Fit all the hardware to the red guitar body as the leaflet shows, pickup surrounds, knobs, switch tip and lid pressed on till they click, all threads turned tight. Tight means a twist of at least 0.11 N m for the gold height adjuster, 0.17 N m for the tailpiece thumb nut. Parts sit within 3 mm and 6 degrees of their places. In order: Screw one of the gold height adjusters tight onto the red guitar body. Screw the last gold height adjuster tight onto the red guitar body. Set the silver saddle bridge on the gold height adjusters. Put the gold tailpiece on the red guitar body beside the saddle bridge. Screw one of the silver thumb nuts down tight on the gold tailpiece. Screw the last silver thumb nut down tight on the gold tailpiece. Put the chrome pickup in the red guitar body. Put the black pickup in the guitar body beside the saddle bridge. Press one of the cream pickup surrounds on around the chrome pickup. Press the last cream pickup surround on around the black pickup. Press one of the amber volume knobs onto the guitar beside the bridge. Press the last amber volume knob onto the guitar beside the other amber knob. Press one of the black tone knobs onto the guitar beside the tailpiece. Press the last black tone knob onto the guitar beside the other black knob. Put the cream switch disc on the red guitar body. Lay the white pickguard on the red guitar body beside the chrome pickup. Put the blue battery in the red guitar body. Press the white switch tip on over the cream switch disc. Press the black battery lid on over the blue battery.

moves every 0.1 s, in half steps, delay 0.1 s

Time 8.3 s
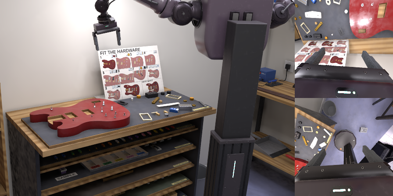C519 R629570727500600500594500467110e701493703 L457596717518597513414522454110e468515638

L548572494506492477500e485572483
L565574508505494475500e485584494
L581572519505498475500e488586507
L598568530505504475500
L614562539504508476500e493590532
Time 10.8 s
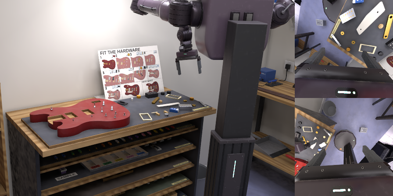C519 R630570727500600500594500467110e701494703 L566630744514599494413515548110e499531712

L479496510508510517500e532466514
L480496508507508514500e527474511
L483498508507506512500e523480508
L488498504504504508500e514486505
L492496502502502504500
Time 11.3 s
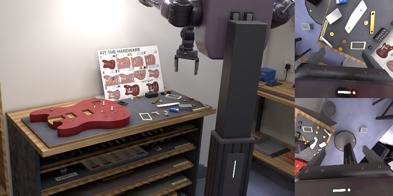C519 R630570727500600500594500467110e701493703 L562629747501600499416501554110e505523714

hold
hold
hold
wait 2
L499498494
hold
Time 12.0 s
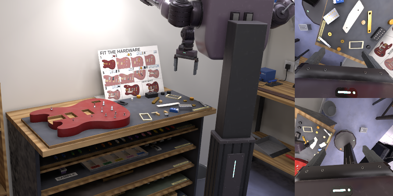C519 R630570727499600500594500467110e701493703 L561629747500600500416500554110e505523714

hold
hold
L501514498500500500460
L504532501502498501460
L507556504502498501460
L508574506500500500460
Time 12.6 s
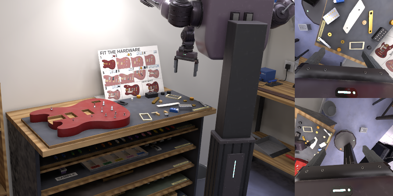C519 R629570727500600500594500467110e701493703 L562634747500600500416500554099e507528716

L512592508500500500460e537558520
Re496500502 L513600509500500500460e541562518
L511594505501500498471e539560514
L506580502e529556507
L503558499e522540503
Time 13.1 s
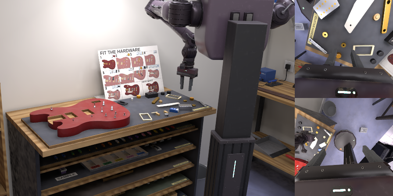C519 R630570727500600500594500467110e701493703 L565659750500600499416500554034e517544720

L499536497e512530501
L498514499e509512501
L498504496e506504502
L498498499502500501500e500504500
Le498508499
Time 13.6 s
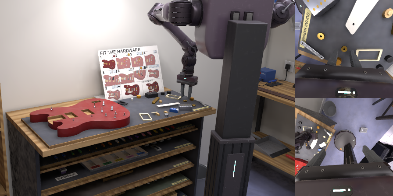C519 R630570727500600500594500467110e701493703 L565666750500600500416500554034e518547720

hold
hold
hold
R498498496
L499506497
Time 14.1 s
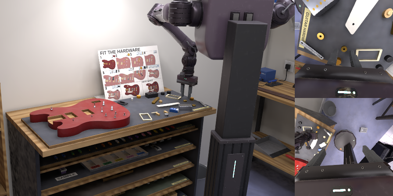C519 R630570727499600500594500467110e701493703 L565666750500600500416499554034e518548720

L497518498498500499500
L497524498
L498522496
L499516497
hold
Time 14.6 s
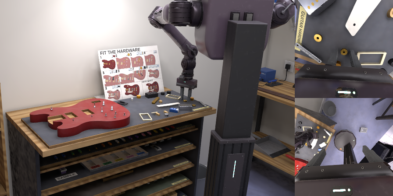C519 R630570727500600500594500467110e701493703 L565672750500600499416500554034e520552720

hold
L497498498500500500466
hold
hold
hold
hold
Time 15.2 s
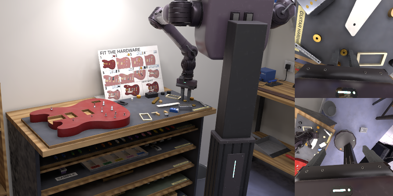C519 R630570727499600500594500467110e701493703 L565672750500600499416500554020e520552720

hold
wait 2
L499484497e489504495
L499464497503500499500e476500493
L493438496
L486418493500496500500
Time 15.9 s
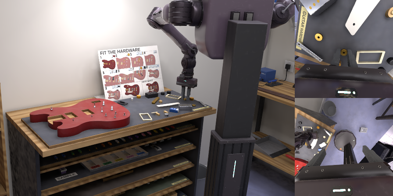C519 R630570727499600500594500467110e701493703 L565667750500600500416500554019e514550718

L461416479500486500500
L433430460500474500500
L411456447498466499500e412468455
Re495500504 L399478442498464499500e413478443
L396492439500464500500e413488432
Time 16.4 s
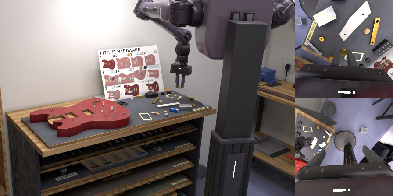C519 R630570727499600500594500467110e701494702 L549650741500600501406500535019e492539707

L395498441500462500500
L398502440499462502500
L401500440499462502500
L401500440500462500500e438510395
L398500440500462500500
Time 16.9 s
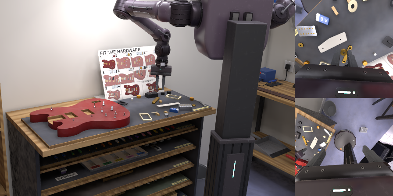C519 R629570727500600500594500467110e701493703 L521649725500600501400500499019e471539682

L396500439500464500500
L398498440500464500500
L399498442500462500500
L399500442499462502500
L399500442499462502500
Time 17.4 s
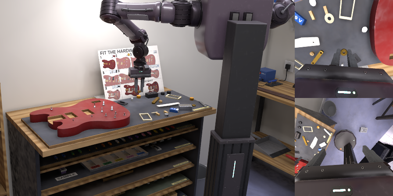C519 R629570727500600500594500467110e701493703 L492649709500600501407501464019e464540650

L401498440500462500500
L401498440500462500500
L399498442499462502500
L399498442499462502500
L403500444500464500500
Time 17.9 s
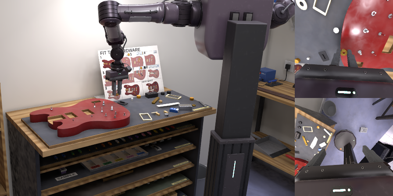C519 R629570727500600500594500467110e701493703 L464649693500600500426500433019e466540629

L412504448500474500500
L425508454499484502500
L450514471501492503500
L476520486
L493512493
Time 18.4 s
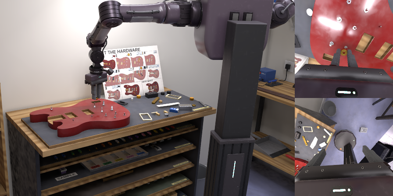C519 R629570727500600500594500467110e701493703 L444652682500600500440500420019e467539626

hold
hold
L503498499
hold
L501502498
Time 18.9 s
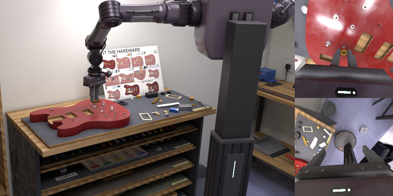C519 R629570727500600500594500467110e701493703 L443653681499600500439500420019e467539626

L502506497498500499500
hold
hold
L501498498
hold
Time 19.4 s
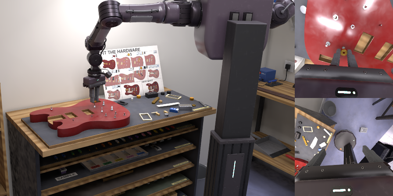C519 R629570727500600500594500467110e701493703 L443654681500600500439500420019e467539627

hold
L504500498
L506502499503500499500
L506506499
L502508497
L501508498
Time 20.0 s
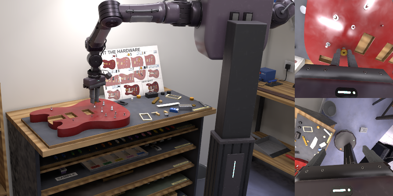C519 R629570727500600500594500467110e701493703 L443656681500600501439501420019e467539628

L503508499
L503508499
L501508498
L501508498
L502508497
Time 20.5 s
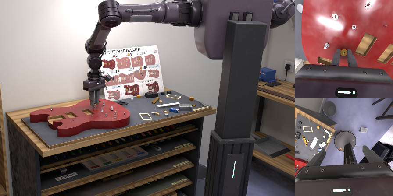C519 R629570727500600500594500467110e701493703 L443659681500600501439501420019e466540630

L504508498
L504508498
L501506498
hold
hold
L501502498500544500500
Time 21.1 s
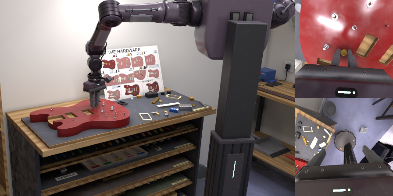C519 R629570727500600500594500467110e701493703 L443660681500600501439501421019e466540631

L501502498500588500500
L501502498500604500500
L501502498500608500500
L501502498500608500500
L501502498500606500500
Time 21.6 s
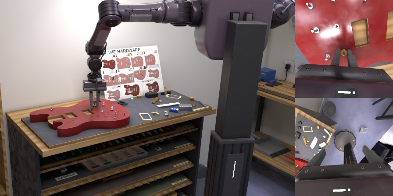C519 R629570727500600500594500467110e701493703 L443660681501600500400501491019e466539632

L501502498500608500500
L501502498502608501500
L501502498502606501500
L501502498500608500500
L501502498500608500500
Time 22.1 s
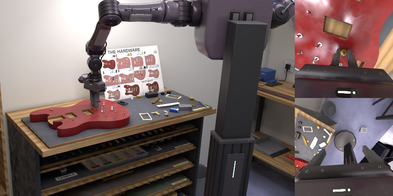C519 R629570727500600500594500467110e701493703 L443660681501600500448501586019e465539632

L501502498500606500500
L501502498500608500500
L501502498502608501500
L501502498502608501500
L501502498500608500500
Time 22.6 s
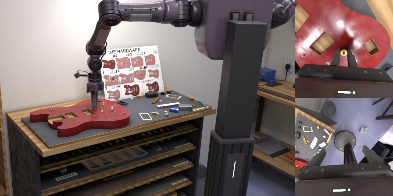C519 R629570727500600500594500467110e701493703 L443660681500600500536500593019e465539632

L501502498499606502500
L501502498500606500500
L501502498500608500500
Re499500502 L501502498500608500500e499506497
L501502498502608501500
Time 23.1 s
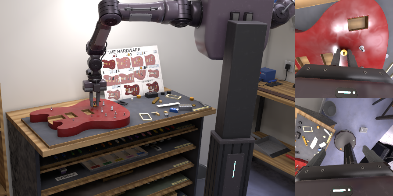C519 R629570727500600500594500467110e701493703 L443660681500600500598500519019e465539632

L501502498500610500500
L501502498500608500500
L501502498500604500500
L501500498500588500500
L501500498500564500511
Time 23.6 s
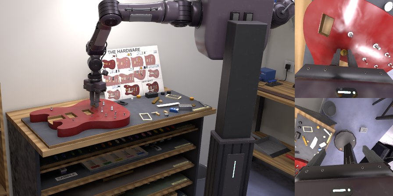C519 R629570727500600500594500467110e701493703 L443660681500600500570500429019e465539632

L501500498500536500500
hold
hold
hold
L501500498
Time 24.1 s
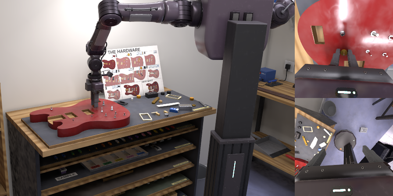C519 R629570727500600500594500467110e701493703 L443661681500600500553500415030e465539632

L504498498500492500500
L504496498502454501500
L503496499502414501500
L501498498500396500500
L501498498500394500500
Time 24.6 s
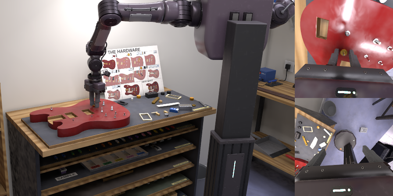C519 R629570727500600500594500467110e701493703 L443661681500600500589500455030e465539632

L501498498500392500500
L503498499500392500500
L504498498500392500500
L504498498500392500500
L501498498500392500500
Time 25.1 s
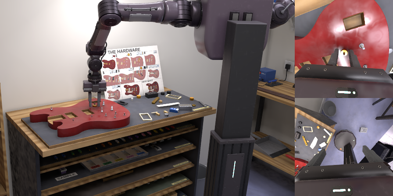C519 R629570727500600500594500467110e701493703 L443661681500600500590500544030e465539632

L501498498500392500500
L503498499499392502500
L503498499499392502500
L503498499500392500500
Re499498502 L502498497500392500500e501508498
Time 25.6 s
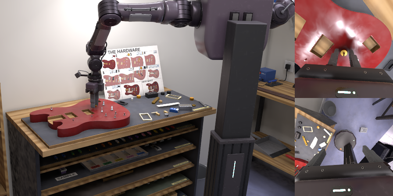C519 R629570727500600500594500467110e701493703 L443661681500600499508501600030e465539633

L502498497500394500500
L502498501502384501500
L504498498500388500500
L504498498500392500500
L503498499500392500500
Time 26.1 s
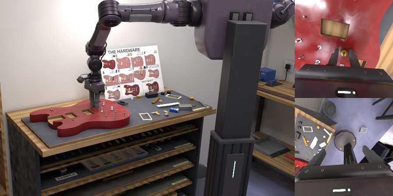C519 R629570727500600500594500467110e701493703 L443661681500600500418500558030e466539632

L503498499500394500500
L501498498500394500500
L501498498500392500500
L501498498500392500500
L503498499500396500500
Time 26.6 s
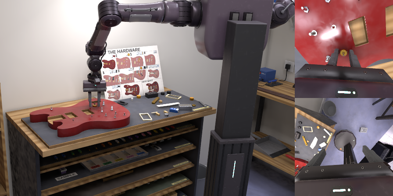C519 R629570727500600500594500467110e701493703 L443661681500600500408500460030e466539632

L503498499500412500500
L503498499500434500500
L503498499500464500500
hold
hold
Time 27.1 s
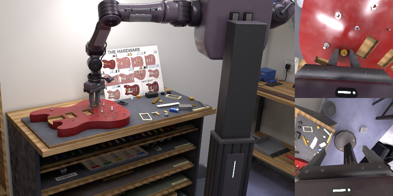C519 R629570727500600500594500467110e701493703 L443661681500600500448500415030e465539632

L502498497500502500469
hold
hold
hold
hold
